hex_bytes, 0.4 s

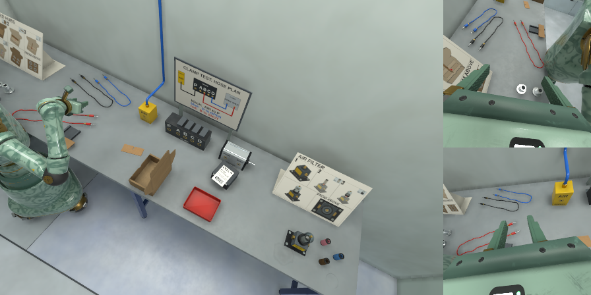R -539 895 776, 7 59 80, 99 8 -15, 42. L -1149 935 1144, 71 61 -36, -44 -1 -90, 110. Base. Camera 2064, 14 83 54, 99 -17 0

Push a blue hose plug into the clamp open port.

8008008008008008009E38008008008008008000008B1444834
